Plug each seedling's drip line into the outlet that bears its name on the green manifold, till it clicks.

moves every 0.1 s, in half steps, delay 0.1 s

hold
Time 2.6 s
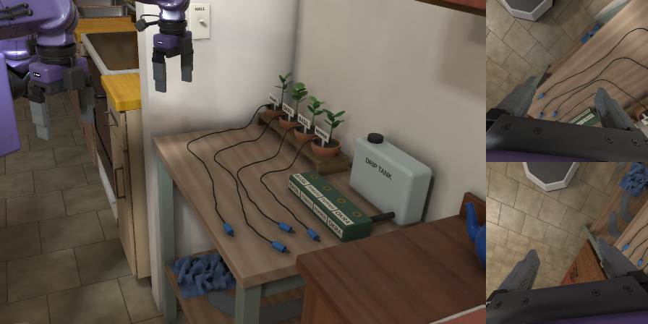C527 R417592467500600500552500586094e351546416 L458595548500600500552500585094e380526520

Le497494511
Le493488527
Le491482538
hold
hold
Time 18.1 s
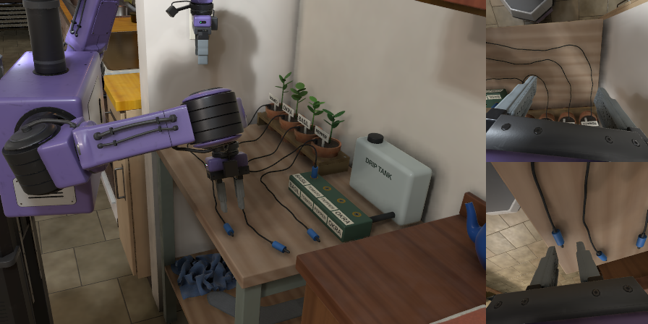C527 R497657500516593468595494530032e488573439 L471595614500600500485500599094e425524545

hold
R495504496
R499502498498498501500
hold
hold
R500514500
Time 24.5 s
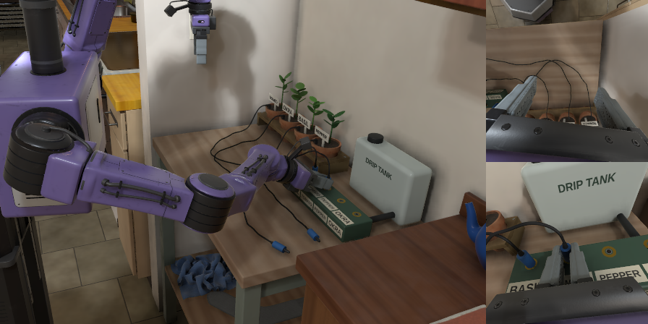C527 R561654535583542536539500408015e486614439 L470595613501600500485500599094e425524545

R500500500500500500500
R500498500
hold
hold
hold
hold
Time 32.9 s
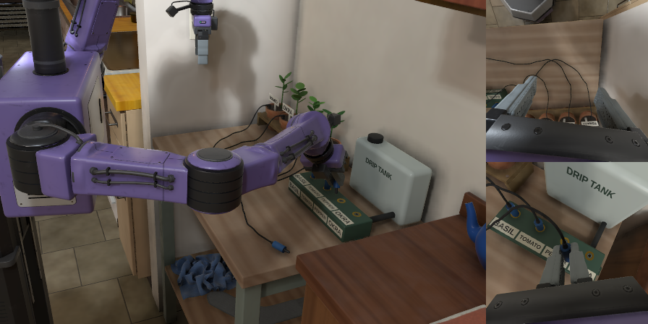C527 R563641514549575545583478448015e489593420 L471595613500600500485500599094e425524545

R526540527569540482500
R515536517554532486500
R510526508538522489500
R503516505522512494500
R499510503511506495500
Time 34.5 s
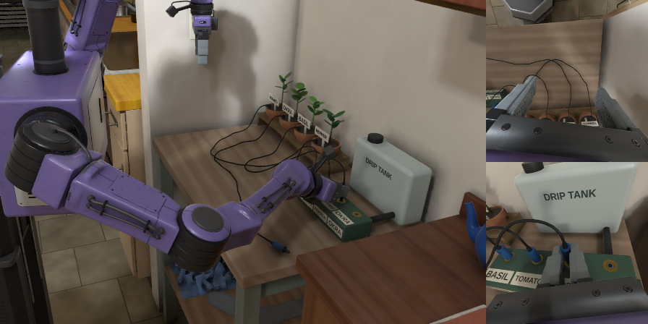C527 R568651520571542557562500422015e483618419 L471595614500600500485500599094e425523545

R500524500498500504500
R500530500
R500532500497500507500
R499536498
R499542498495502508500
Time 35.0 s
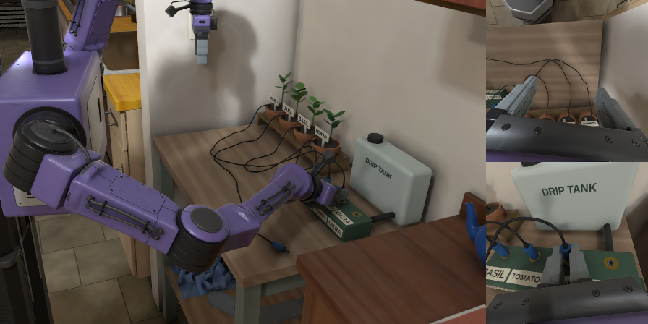C527 R568653520571542556562500422015e483619420 L470595613500600500485500599094e425523545

R499544498494502509500
R499540498
R500532500494500509500
R500520500496500505500
R500510500498500504500
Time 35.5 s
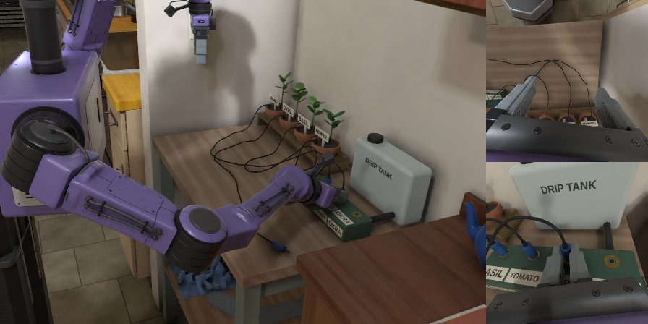C527 R568654520571542556562500421015e483620420 L470595613501600500485500599094e425523545

R500502500499500503500
R500498500500500500500
hold
R500498500500500500500
hold
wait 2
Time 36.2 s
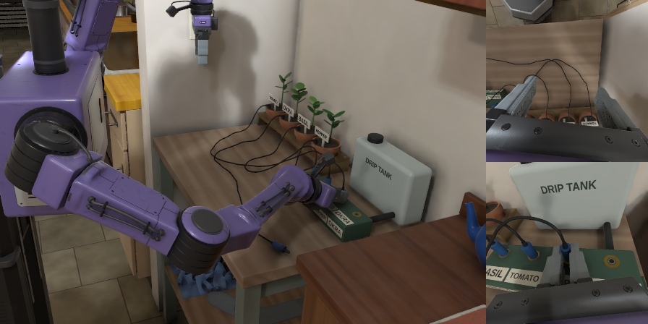C527 R568654520571542556562500422015e483620420 L471595614500600500485500599094e425523545

R500498500500500500517
hold
hold
hold
R496498498
R491496494
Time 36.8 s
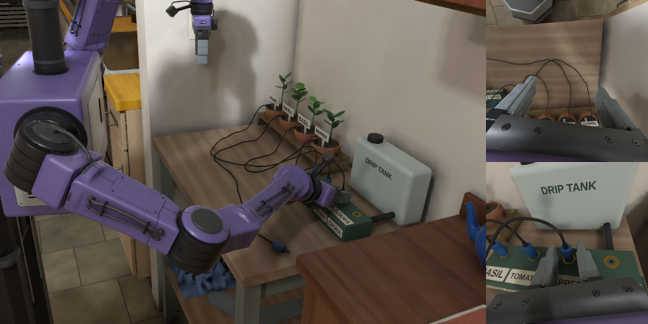C527 R568654520571542556562500422032e483620420 L471595614500600500485500599094e425523545

R481488484498498501500
R467480473496496500500
R456472466484488500500
R450466460468476501500
R447468455452464501500e515400447
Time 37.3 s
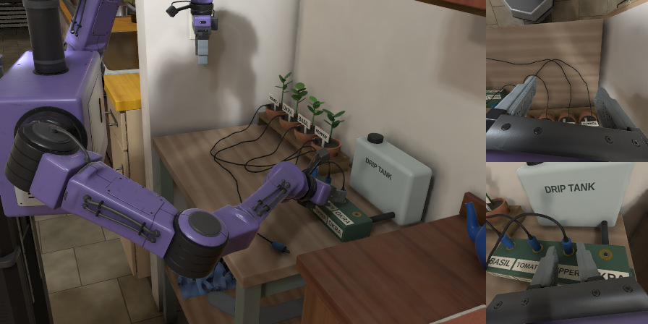C527 R563651516569545557565497424032e482617414 L471595614500600500485500599094e425523545

R445472452437452503500e515382458
R441480449428446504500
R436484445423442504500
R433492440421440506500
R432496438420438507500
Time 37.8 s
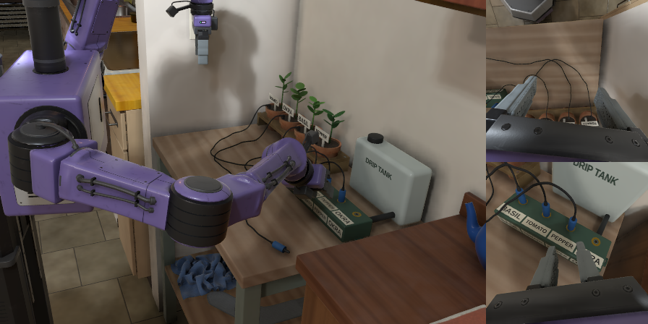C527 R551646506551570551585470456032e485596405 L471595613500600500485500599094e425523545

R432498438420438507500
R432500438420440507500
R432506438420440507500
R432516438419440505500
R436528441419440505500
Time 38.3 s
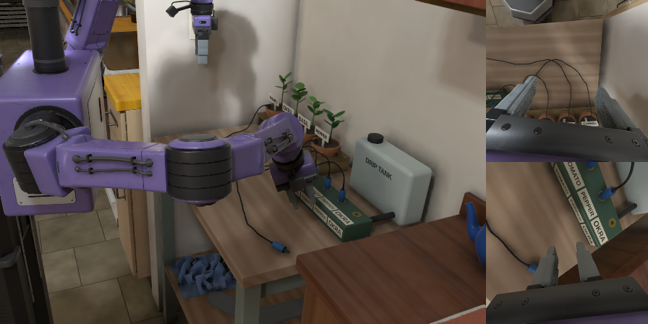C527 R538646494532592523593464513032e485579407 L471595613500600500485500599094e425523545

R442542446419440505500
R450550453420442504500
R460556461425446503500
R470548469435454504500
R479538477451464504500
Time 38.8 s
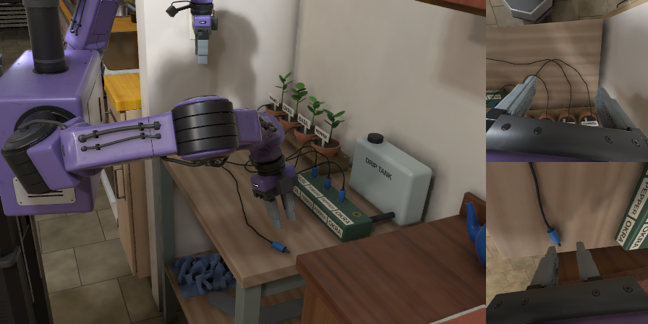C527 R527655484529594484578487561032e486569419 L471595614500600500485500599094e425523545

R487522487469478503500
R493512492484488500500
hold
hold
hold
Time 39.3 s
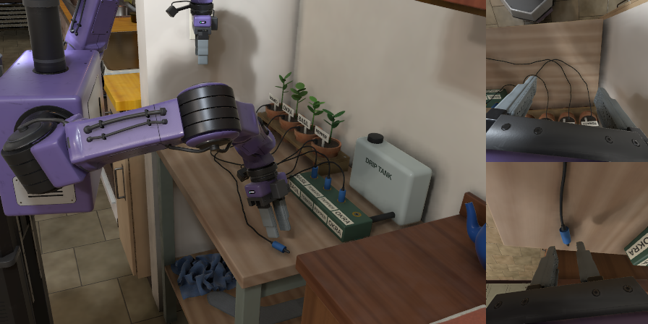C527 R525659482530591471569500572032e486567429 L471595613500600500485500599094e425523545

hold
R500516500
R500530500e507524503
R500544500
R500548500
R498540501
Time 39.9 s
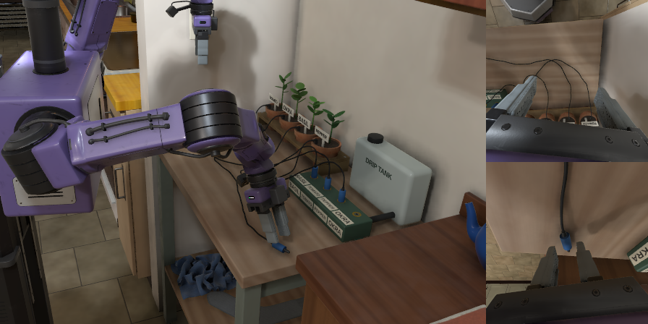C527 R525664482530591471569500572032e487570429 L471595613500600500485500599094e425523545

R500530500
R500516500
R500508500
hold
R500500500500500500468
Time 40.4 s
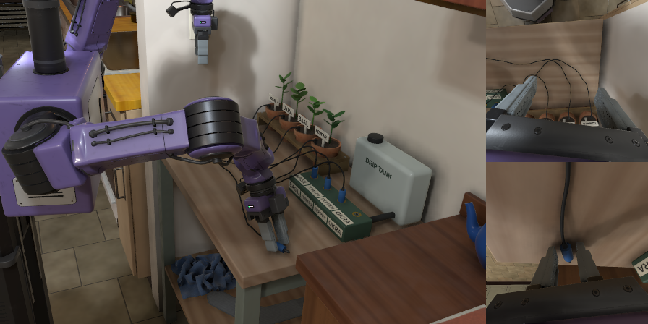C527 R525669482530591471569500572032e488574430 L471595614500600500485500599094e425523545

hold
hold
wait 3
R500490500
R500476500504504500500
R504452502515512498500
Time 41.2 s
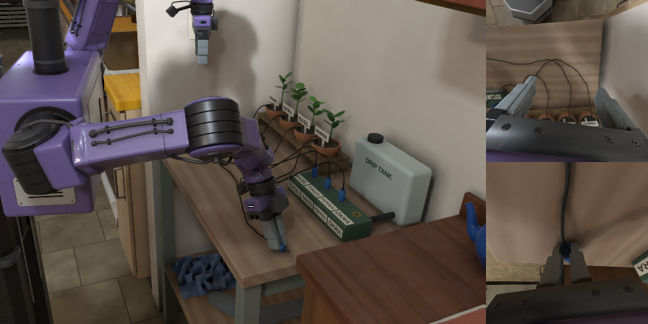C527 R525668482530591471569500572015e488573430 L471595614500600500485500599094e425523545

R510430505526522496500
R525410511542536493500
R539400518557548489500
R558404526565556488500
R572414534572560487500
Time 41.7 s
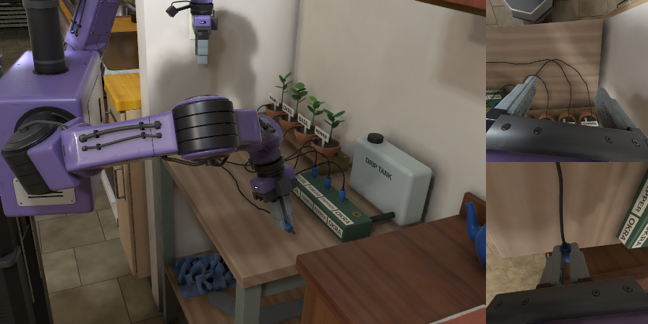C527 R529653484530594487582481554015e486569420 L471595614500600500485500599094e425523545

R586432537574562488500
R595446541573562486500
R599466543573562486500
R601480544573562486500
R599490543575562485500
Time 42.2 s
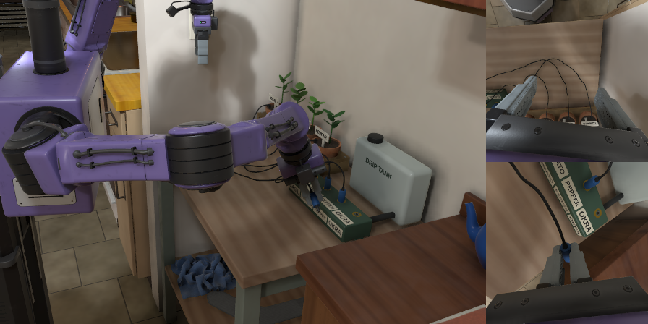C527 R547641492540590519591459500015e485575409 L471595613500600500485500599094e425523545

R593496542575562485500
R587502539575562485500e507576500
R581510537575562485500e506584506 Le497504499
R575522534575562485500
R568530531575562485500
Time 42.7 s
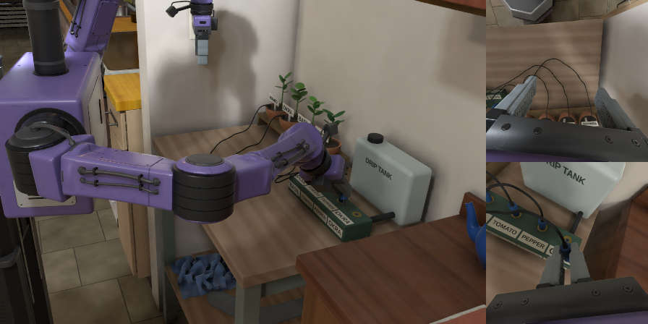C527 R565641500561569538575466443015e486588409 L471595613500600500485500599094e425524545

R553538526572558487500
R539540518567554487500
R522534513552542489500
R511526507537530492500
R503514505522518494500
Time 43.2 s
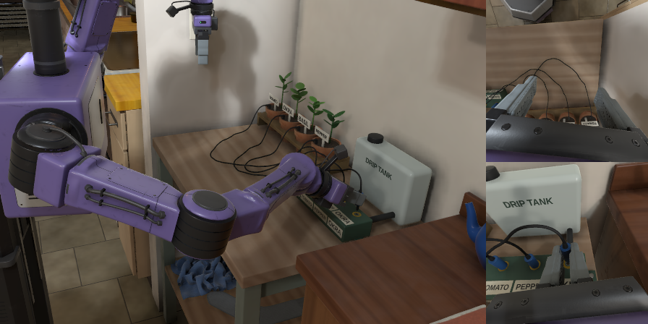C527 R574647504580546538545495411015e486607413 L471595614500600500485500599094e425524545

R501508502
hold
hold
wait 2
R498504501
R499508503
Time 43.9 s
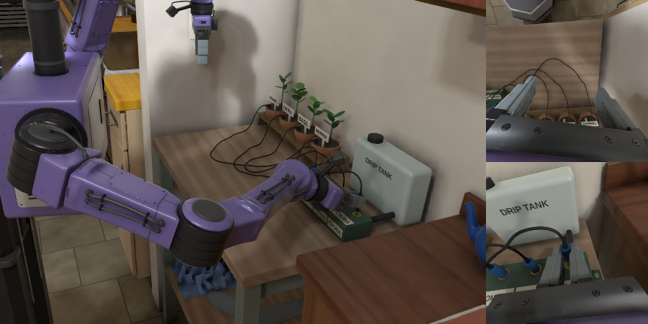C527 R575649504583542536540500408015e485612414 L471595614500600500485500599094e425524545

R499512503
R498516501
R498520501
R499522498499500503500
R500524500
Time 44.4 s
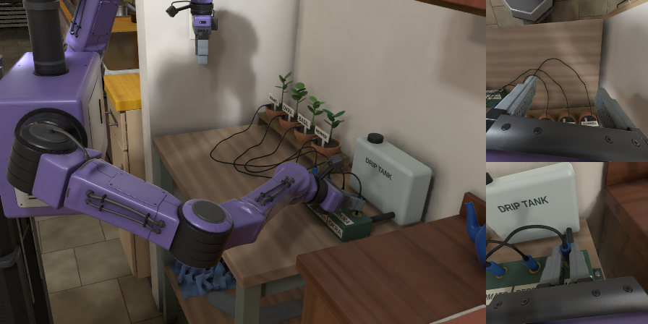C527 R575651504583542536540500408015e484613415 L471595614500600500485500599094e425524545

R498526501498500504500
R498530501498500504500
R498530501497500507500
R498536501498500508500
R497540499496500509500
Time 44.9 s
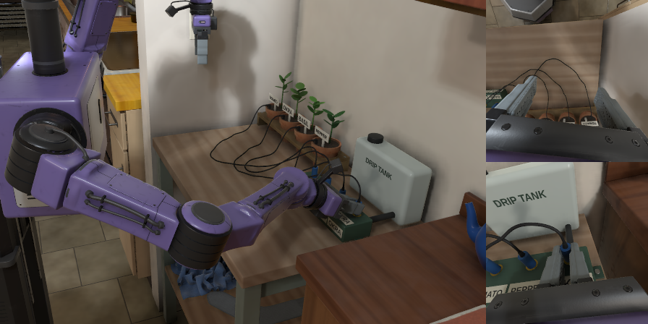C527 R575654504583542536540499408015e484615416 L471595613500600500485500599094e425524545

R497538499
hold
R498526501498500508500
R500514500499500505500e496506498
R500506500499500503500e496504498
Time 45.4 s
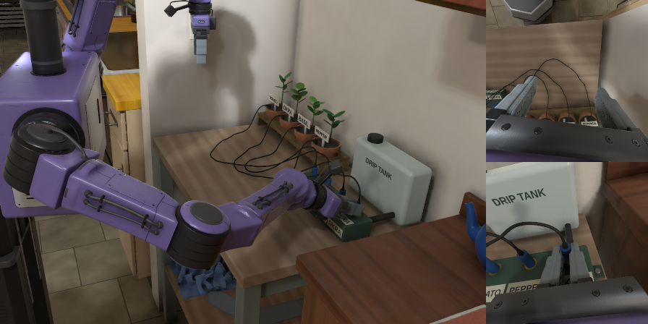C527 R575655504584542536539500408015e484615416 L470595613501600500485500599094e425524545

R500498500500500500500
hold
hold
hold
hold
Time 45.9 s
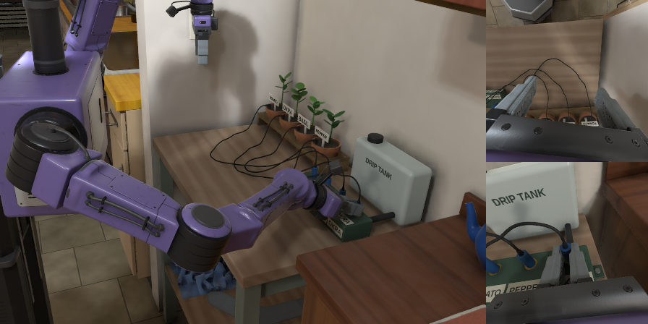C527 R575655504584542536539500408015e484616416 L471595614500600500485500599094e425523545

hold
hold
R501496502
hold
hold
R500496500502500499517
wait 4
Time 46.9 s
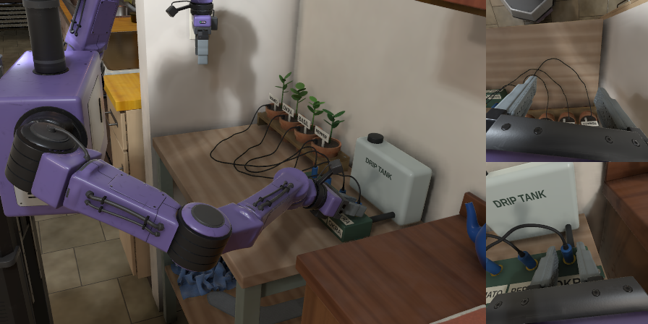C527 R575654504584542536539500408032e484615415 L471595614500600500485500599094e425523545

R493498497
R485494495
R471480487500500500503
R458464481500500500505
R443442476
R433426470
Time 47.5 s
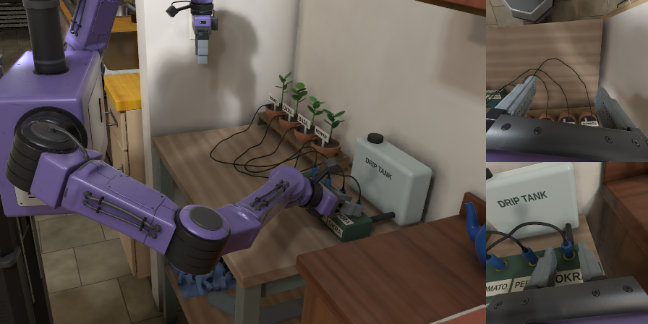C527 R571651503584542536539500408037e483614412 L471595614500600500485500599094e425523545

R431420472
R437422473498500501503
R451438481
R466456486
R481476493
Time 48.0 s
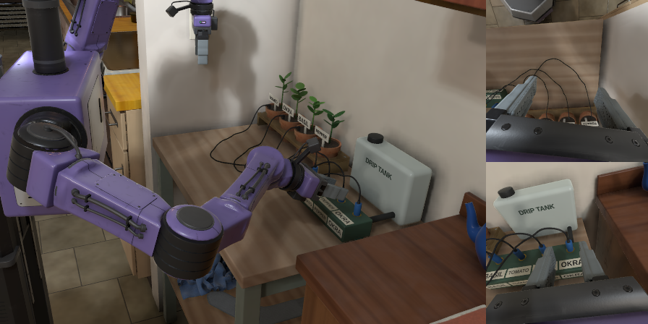C527 R559637497584542536539500408040e481607400 L471595613500600500485500599094e425523545

hold
hold
hold
hold
hold
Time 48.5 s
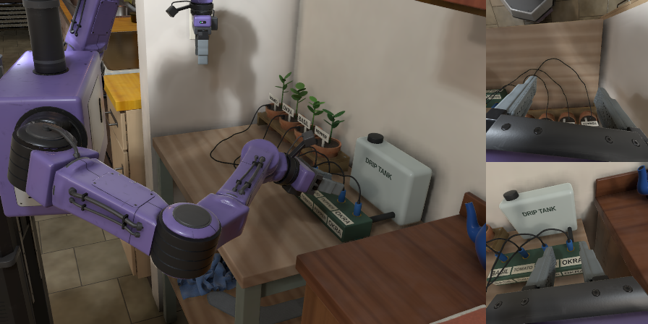C527 R556634496583542536539500408040e480605399 L471595614500600500485500599094e425523545

hold
hold
hold
hold
hold
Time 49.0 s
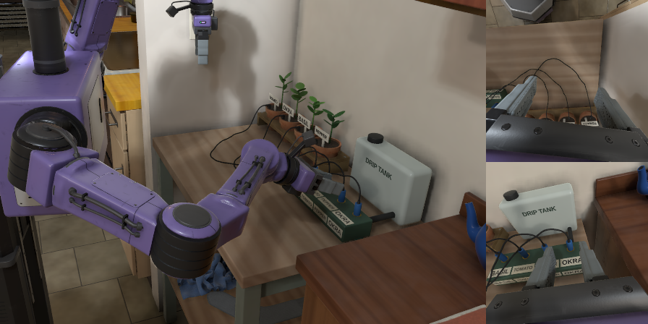C527 R556634496583542536539500408040e480605399 L471595614500600500485500599094e425523545

done
